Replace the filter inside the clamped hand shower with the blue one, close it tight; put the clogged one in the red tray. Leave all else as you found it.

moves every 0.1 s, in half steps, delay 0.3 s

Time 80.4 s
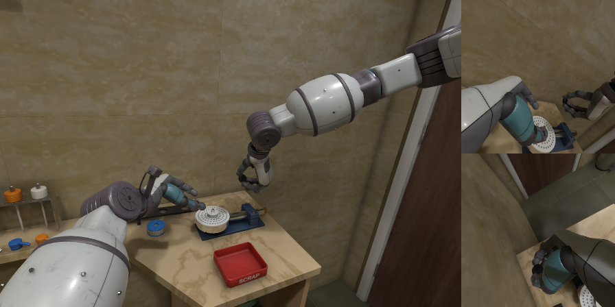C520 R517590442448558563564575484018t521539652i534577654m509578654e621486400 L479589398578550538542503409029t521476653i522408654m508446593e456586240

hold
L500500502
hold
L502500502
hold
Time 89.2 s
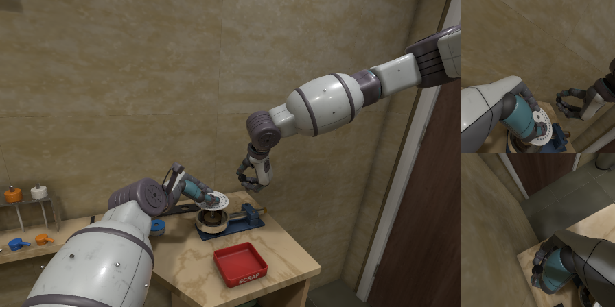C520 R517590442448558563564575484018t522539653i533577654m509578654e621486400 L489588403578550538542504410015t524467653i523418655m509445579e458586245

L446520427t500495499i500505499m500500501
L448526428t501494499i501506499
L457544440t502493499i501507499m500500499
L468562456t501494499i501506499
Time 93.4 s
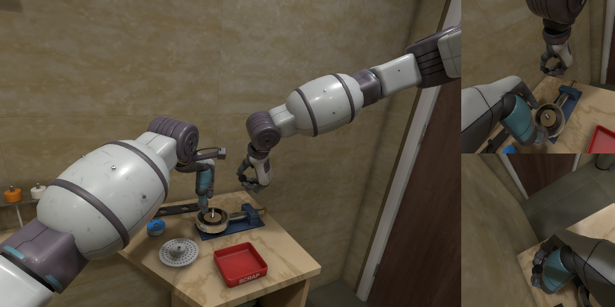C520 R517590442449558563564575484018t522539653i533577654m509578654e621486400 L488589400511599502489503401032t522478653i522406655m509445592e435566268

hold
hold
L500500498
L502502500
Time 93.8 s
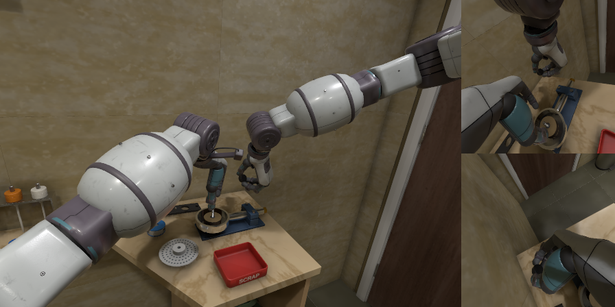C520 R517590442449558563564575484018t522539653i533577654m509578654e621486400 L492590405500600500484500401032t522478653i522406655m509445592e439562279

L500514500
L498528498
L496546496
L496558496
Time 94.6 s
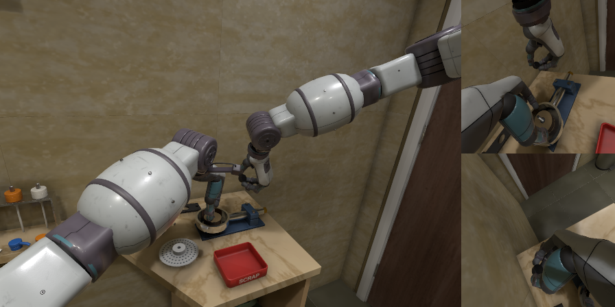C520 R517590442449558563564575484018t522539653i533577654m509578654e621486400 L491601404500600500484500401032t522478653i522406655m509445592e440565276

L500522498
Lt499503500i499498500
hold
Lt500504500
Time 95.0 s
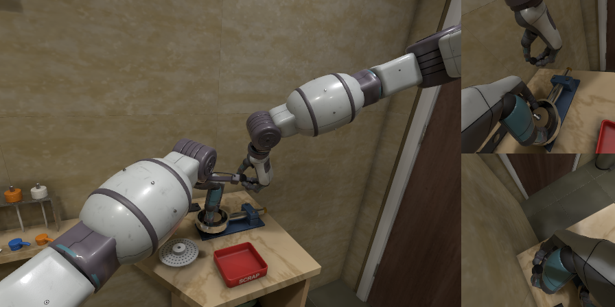C520 R517590442448558563564575484018t522539653i533577654m509578654e621486400 L491605405500600500484500401029t521476653i522407654m509445592e441567275

L498518498500500502500t501501500i500499500
L498516498t501496500i501504500m500500499
L498512498t501492499i501508499m500501496
L498510500t501489499i501512499
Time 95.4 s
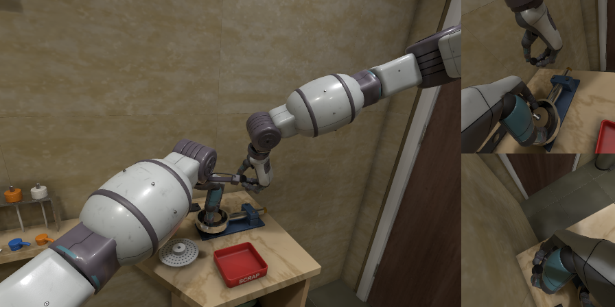C520 R517590442449558563564575484018t522539653i533577654m509578654e621486400 L491606405500600501484501401029t521476653i522407654m509445592e442567275

L498508500m500500496
L498500498m500500496
L498490498m500500496
L498474500
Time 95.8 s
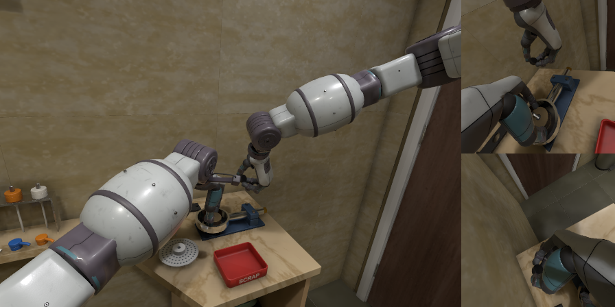C520 R517590442449558563564575484018t522539653i533577654m509578654e621486400 L491606405500600501483501401028t521475653i522408655m509446588e441567275

L500456500m500500496
L500440500
L502430498m500500496e483476519
L506438490
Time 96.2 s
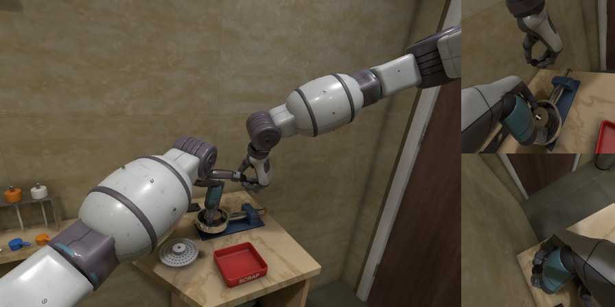C520 R517590442448558563564575484018t522539653i533577654m509578654e621486400 L491600405500600501484501401028t521475653i522407655m509446584e440566275

L511456477m500499498
L522482459
L533496442m500498499
L544510426
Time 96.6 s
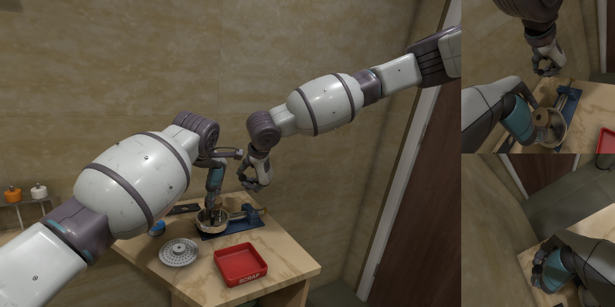C520 R517590442448558563564575484018t522539653i533577654m509578654e621486400 L492588403500600501484501401028t521475653i522407655m509446580e438562278

L548514416
L550518409
L550518411
L542528426e506522452
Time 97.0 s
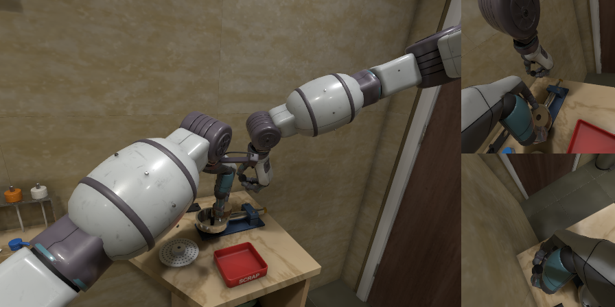C520 R517590442448558563564575484018t522539653i533577654m509578654e621486400 L501588387500600501484501401029t521475653i522407655m509444579e438568268

L533542442
L520558465
L511574481498500498500
L504566494
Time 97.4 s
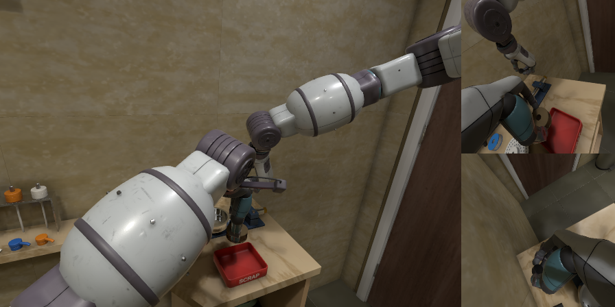C520 R517590442448558563564575484018t522539653i533577654m509578654e621486400 L510594371499600501484501401029t521475653i522407655m509444579e440573257

L502552498
L500538500
L500528500
L500516500
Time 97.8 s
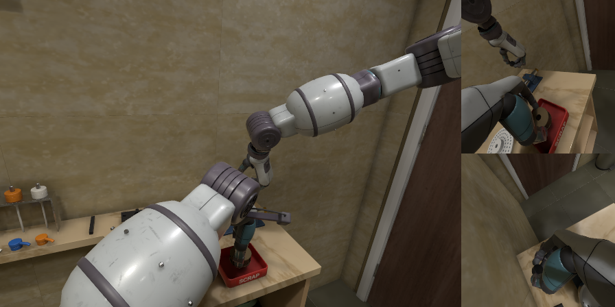C520 R517590442448558563564575484018t522539653i533577654m509578654e621486400 L512608369500600500484500401029t521475653i522407655m509444579e442577251

hold
hold
hold
L500504500t500491499i501509499
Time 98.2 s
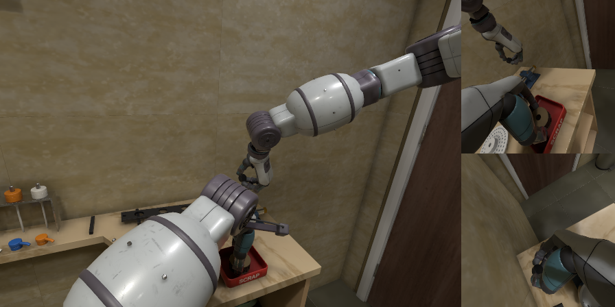C520 R517590442448558563564575484018t522539653i533577654m509578654e621486400 L512611369500600501484501401029t521475653i522407655m509444579e443577249

L500502500t500497500i501503500
Lt500501500i500499500
L500498500
L500492500t500501500i500499500
L500484500
L500476500t500502500i499498500
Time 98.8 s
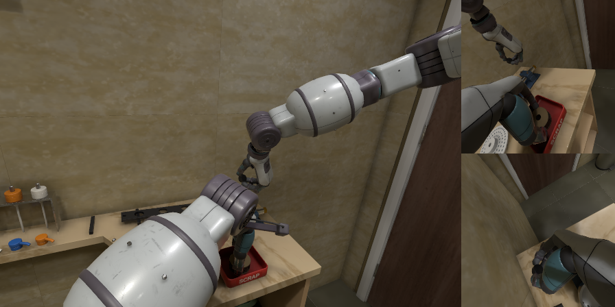C520 R517590442449558563564575484018t522539653i533577654m509578654e621486400 L512611369500600500484501401031t521477653i522406655m509444579e443578249

L500470500t500507500i499494500m500501503
L500456500t500509500i500491500m500502508e489488519
L498442500t500511500i500490500m500502509
Rt501513496i499493498 L486434507500502500500t500511500i500490500m500501509
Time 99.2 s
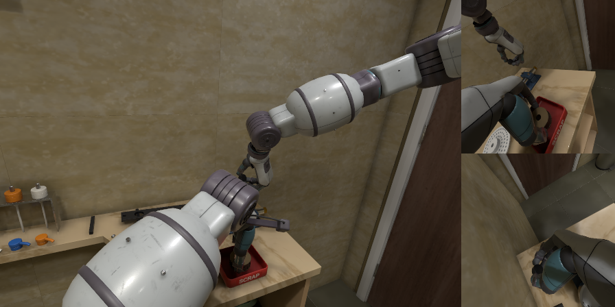C520 R517590442448558563564575484018t522539653i533577654m509578654e621486400 L512607369500600501484501401034t521478653i521405655m509444579e442577251

L475438513500506500500t500510500i500491500m499500506
L455454524498512500500
L437474531498516500500m500499502
L422494540500520500500
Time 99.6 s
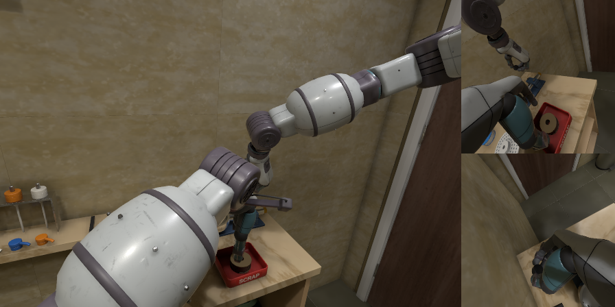C520 R517590442448558563564575484018t522539652i533577654m509578654e621486400 L510595370500600501483501402051t521491653i521392655m509446590e438573256

L412506544500522500500
L408510549500522500500
L406510549500522500500
L408510547500522500500
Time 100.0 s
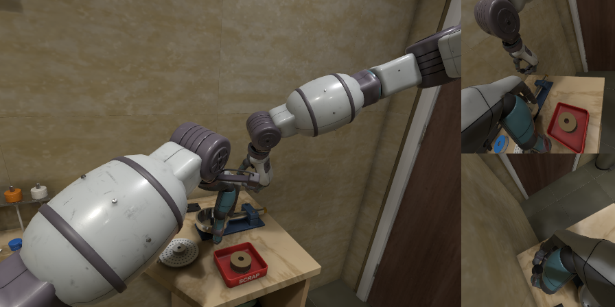C520 R517590442449558563564575484018t522539652i534577654m509578654e621486400 L496590377500600500470500405058t521496653i521388655m509445592e428564258

L408510547502522498500
L408510549502522498500
L408510547500522500500
L418508544500520502500
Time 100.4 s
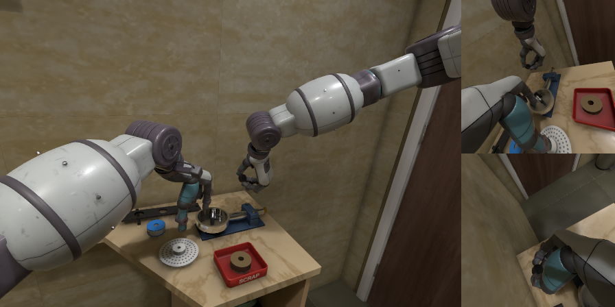C520 R517590442449558563564575484018t522539652i534577654m509578654e621486400 L476592387500600500454500411059t521496653i521388655m509445592e420555262

L430508537500518500500
L447506527500512500500
L465504518502508502500
L482502509
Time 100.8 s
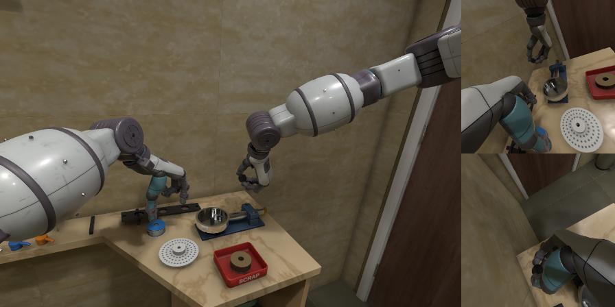C520 R517590442449558563564575484018t522539652i534577654m509578654e621486400 L457594396500600500441500419059t521496653i521388655m509445592e417549268

L494500502500500500500
hold
hold
L498514500t500498500i500499500
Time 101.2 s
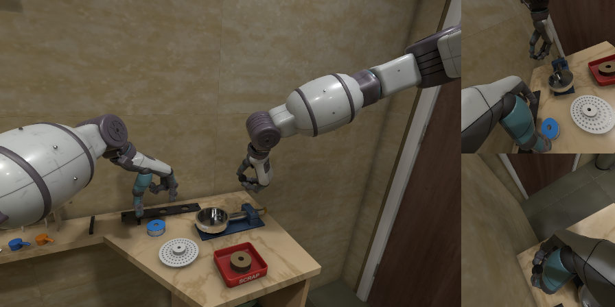C520 R517590442449558563564575484018t522539652i534577654m509578654e621486400 L450595400500600501436501423059t521496653i521388655m509445592e417547270

L496532500t500495500i500502500
L496550500t500492500i500506500
L496558500500500502500t500490500i500509500
L498554500t500489500i500509500
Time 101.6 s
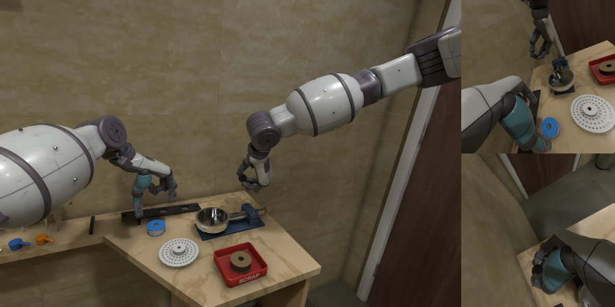C520 R517590442449558563564575484018t522539652i534577654m509578654e621486400 L450598400500600500437501423057t521494653i521388655m509445592e417548270

L500544500t500490500i500509500
L500534500t500491500i500510500
L500526500t501491500i501510500
L500514500t500492500
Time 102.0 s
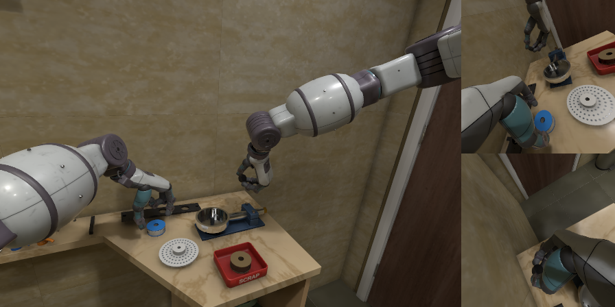C520 R517590442449558563564575484018t522539652i534577654m509578654e621486400 L449608400500600500437500423042t521483653i521398655m509445592e420551270

Lt500502500i500503500e496496500
Lt500498499i500506499m500500499
Lt501494498i501511498m500501496
Lt501489498i501512498
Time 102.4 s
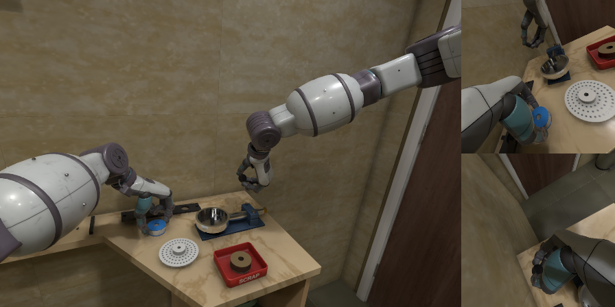C520 R517590442448558563564575484018t522539652i534577654m509578654e621486400 L449612400500600500437500423031t521477654i522406655m509445592e421553270

Li501511498m500500496
L498498500t501487498i501512498m500500496
L498488500m500500496
L500476500m500500496
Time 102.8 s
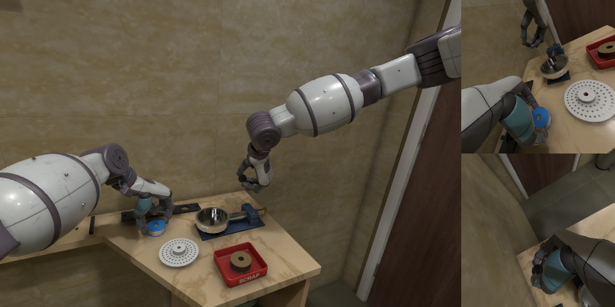C520 R517590442449558563564575484018t522539652i534577654m509578654e621486400 L449613400500600500437500423030t521478653i522408655m509446589e421552270

L500458500t501488499m500500496
L502446498
L506430500500496500500m500500496
L516424501498490500500
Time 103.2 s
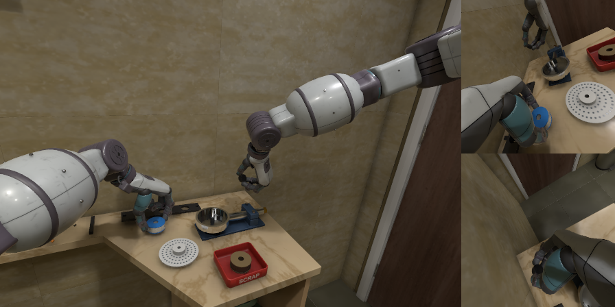C520 R517590442448558563564575484018t522539652i534577654m509578654e621486400 L449608400499600500437500423030t521477653i522408655m509446583e419551270

L534434504498482500500
L554454505500476498500m500498498
L576478506500470498500
L591492510500468500500
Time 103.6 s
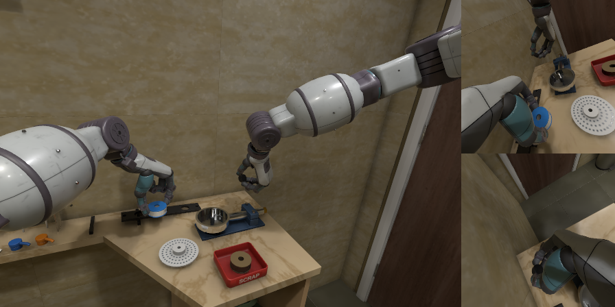C520 R517590442448558563564575484018t522539652i534577654m509578654e621486400 L451594400499600500441500419030t521477653i522408655m509446580e417548270

L601498511500466500500
L601500513500464500500
L593502512500468500500
L580502508500474500500
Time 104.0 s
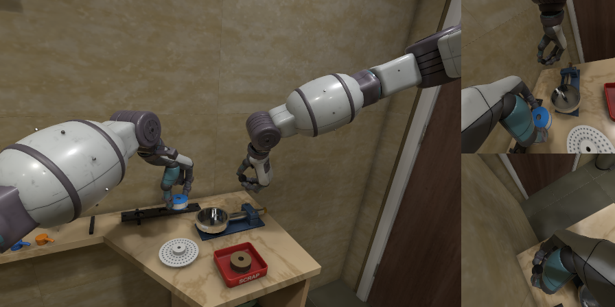C520 R517590442449558563564575484018t522539652i534577654m509578654e621486400 L468590402500600500460500408031t521477653i522408655m509444578e421551272

L560502505500482500500
L542502504e523508517
L520500503
hold
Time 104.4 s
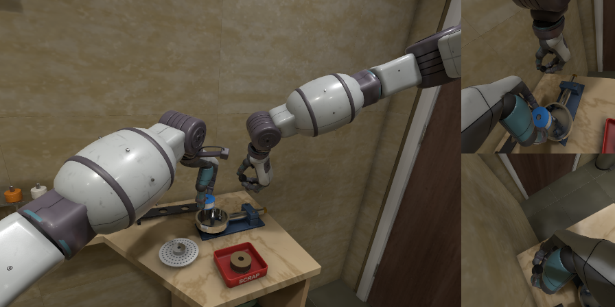C520 R517590442449558563564575484018t522539652i534577654m509578654e621486400 L488590404500600500483500401031t521477653i522408655m509444578e434560278

L500500500500500500500
hold
L500502500
L500516500
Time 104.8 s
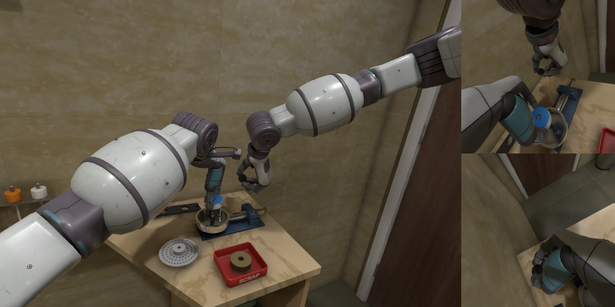C520 R517590442449558563564575484018t522539652i534577654m509578654e621486400 L491590405500600500484500401031t521477653i522408655m509444578e435559279

L500530498
L500538498
L500540500
L500538500
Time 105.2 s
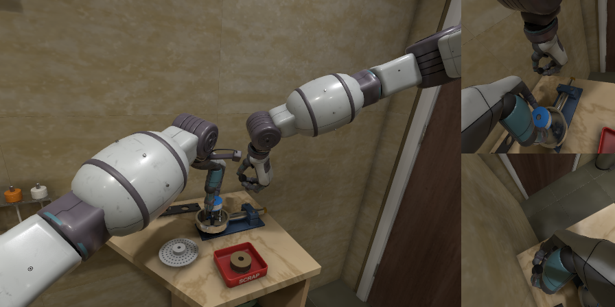C520 R517590442449558563564575484018t522539652i534577654m509578654e621486400 L491593404500600500484500401031t521477653i522408655m509444578e436561279

L500534500
L500526500
Rt502513497 L500524500
L500520500
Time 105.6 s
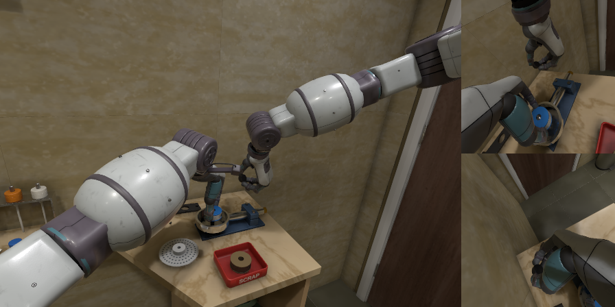C520 R517590442449558563564575484018t522539652i534577654m509578654e621486400 L491601405500600500484500401031t521477653i522408655m509444578e437563277

L500518500
L500512498
hold
hold
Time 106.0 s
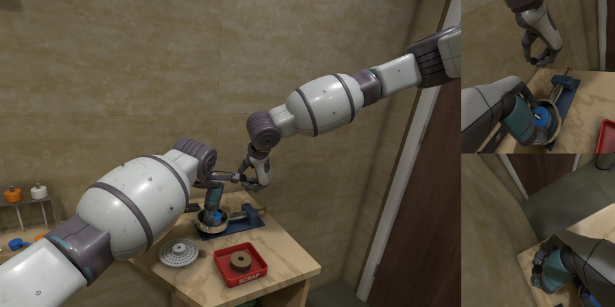C520 R517590442449558563564575484018t522539653i534577654m509578654e621486400 L491605405500600500483500401030t521477653i522408655m509444578e438564276

hold
Lt501492499i501509499
L498504498t500497500i500503500
L498502498t500501500i500499500
L500500498
L500492500t500502500i500499500
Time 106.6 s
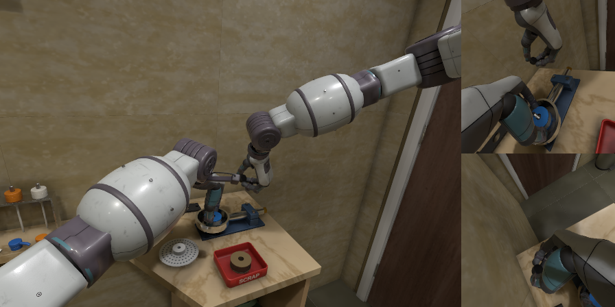C520 R517590442449558563564575484018t522539653i534577654m509578654e621486400 L491606405500600500484500401030t521476653i522407655m509444578e438564276

L500484500t500503500i500499500
L498476500t500505500i500497500
L498468498t500506500i500497500
L500452498t500504500
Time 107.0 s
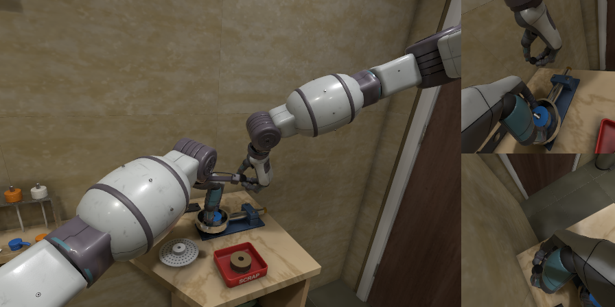C520 R517590442449558563564575484018t522539653i534577654m509578654e621486400 L491605405500600500484500401031t521476653i521406655m509444578e438564276

L498440496500498498500t500502500i500499500m500501506e482480509
L485442489501492488500m500501507
L471454475503488476500t500499500m500500507
L460478462504486468500m500500507
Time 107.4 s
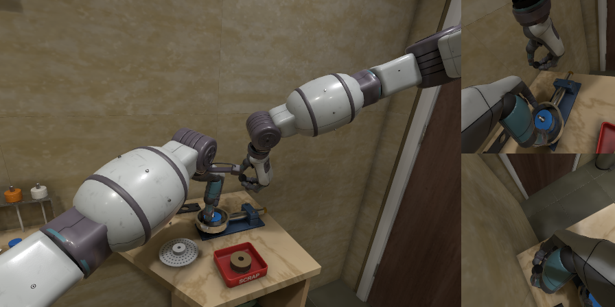C520 R517590442448558563564575484018t522539653i534577654m509578654e621486400 L491598404500600500484500401038t521482653i521403655m509444578e437562277

L454492458504484466500m500500507
L452502456504484466500m500501506
L452506456506482468500
Rt500513496 L454510454506482468500
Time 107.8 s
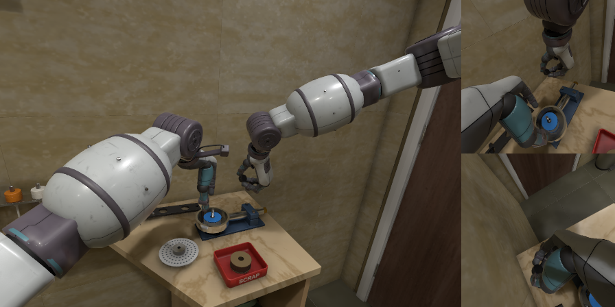C520 R517590442448558563564575484018t523539653i534577654m509578654e621486400 L486588400515599503492504400037t521481653i521402655m509445586e432563270

L454512454504484466500
L454510454504484466500
L454510454504484466500
L456512454504484466500
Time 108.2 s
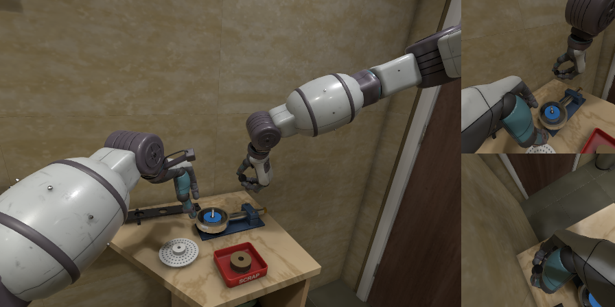C520 R517590442448558563564575484018t522539653i534577654m509578654e621486400 L477588391537592511506509401037t521481653i521402655m509446592e429568251

L456512456504482468500
L458518458506482468500
L462526460506484466500
L466540464504484466500
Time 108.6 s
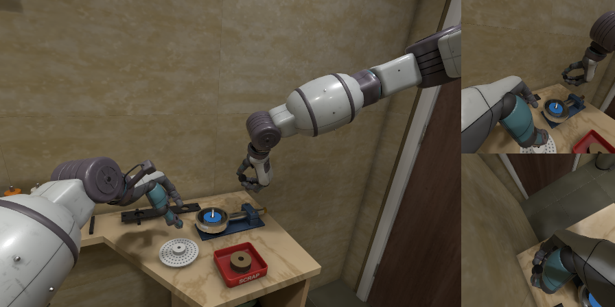C520 R517590442448558563564575484018t522539653i534577654m509578654e621486400 L468589381557580520520509403037t521481653i521402655m509446592e429571233

L473550473504484468500
L483550485505486474500
L494542492503490480500
L498524498502494490500
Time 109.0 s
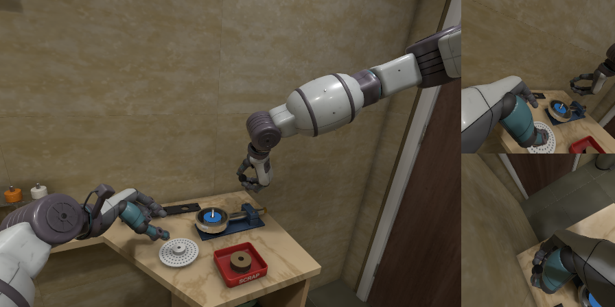C520 R517590442448558563564575484018t522539653i534577654m509578654e621486400 L461594373572563531535507406037t521481653i521402655m509446592e432573217

hold
hold
L500500500500500500500
hold
